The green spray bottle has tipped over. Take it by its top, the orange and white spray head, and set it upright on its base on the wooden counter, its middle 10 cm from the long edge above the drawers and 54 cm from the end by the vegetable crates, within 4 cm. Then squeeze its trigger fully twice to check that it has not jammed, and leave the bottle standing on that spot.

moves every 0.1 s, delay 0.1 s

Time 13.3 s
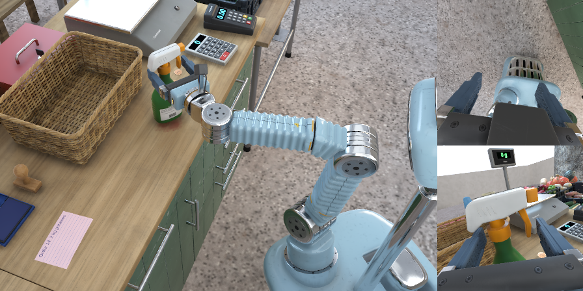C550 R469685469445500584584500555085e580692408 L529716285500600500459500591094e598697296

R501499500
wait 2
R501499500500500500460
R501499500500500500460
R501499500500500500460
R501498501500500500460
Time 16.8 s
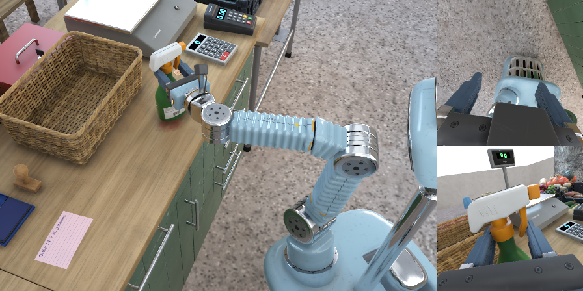C550 R469685469446500584584501554051e580692408 L529716285500600500459500591094e597697296

hold
hold
hold
R501499500500500500540
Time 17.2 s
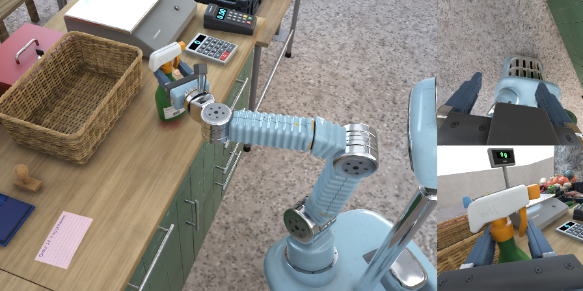C550 R469685469446500584584500554051e580692408 L529716285500600500459500591094e597697296

R501499500500500500540
R501499500500500500531
hold
hold
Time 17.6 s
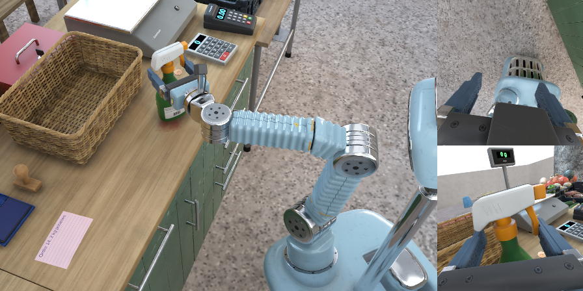C550 R469685469446500584584500554094e580692408 L529716285500600500459500591094e597697296

hold
R502498500
R506498496
R511498491
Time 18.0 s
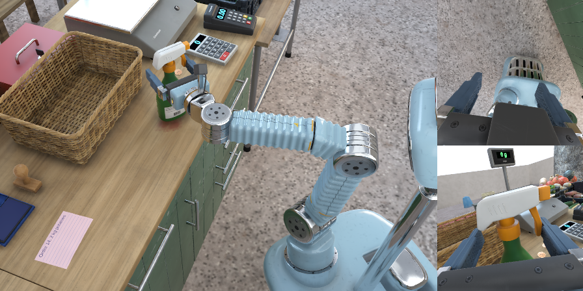C550 R469685469446500584584500554094e581692407 L529716285500600500459500591094e597697296

R517498482e515504486
R520498475e520505483
R523498467
R523499465
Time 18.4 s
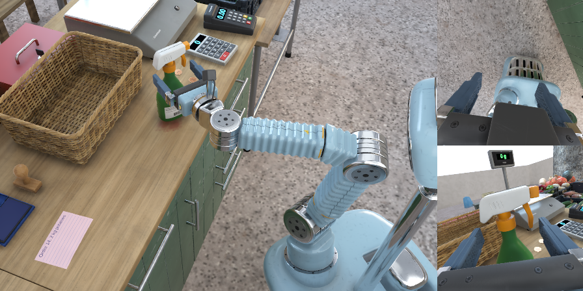C550 R476685461445500584584500555094e588694402 L529716285500600500459500591094e598697296

R522499466
R518499473
R511499485
hold
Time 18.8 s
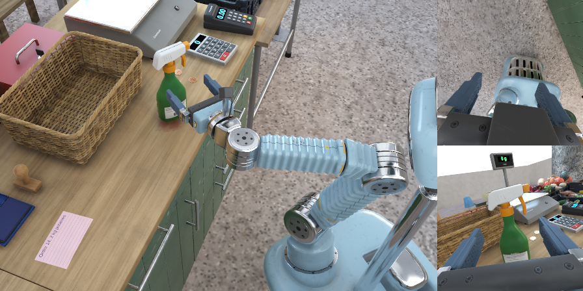C550 R485685449445500584584500555094e596697398 L529716285500600500459500591094e597697296

hold
hold
hold
hold
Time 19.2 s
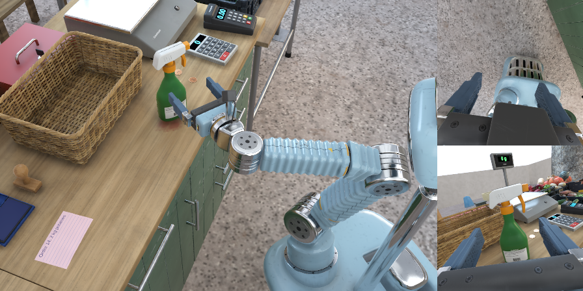C550 R485685448446500584584500554094e596697398 L529716285500600500459500591094e598697296

hold
hold
hold
hold
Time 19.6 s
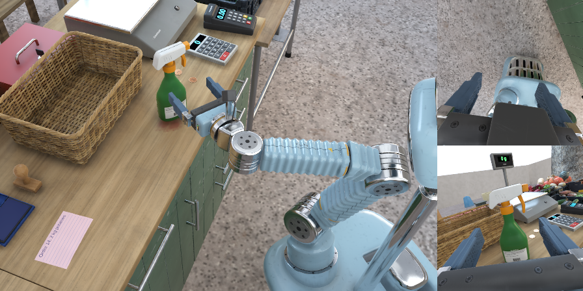C550 R485685448446500584584500554094e596697398 L529716285500600500459500591094e598697296

hold
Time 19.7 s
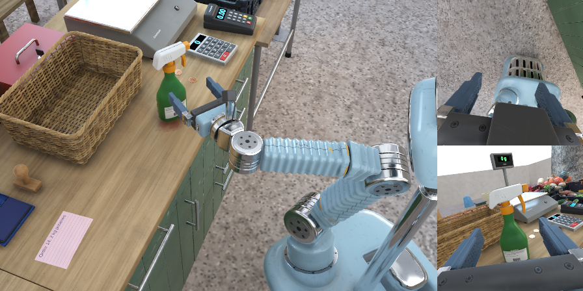C550 R485685448446500584584500554094e596697398 L529716285500600500459500591094e598697296

hold
hold
R501499500
done
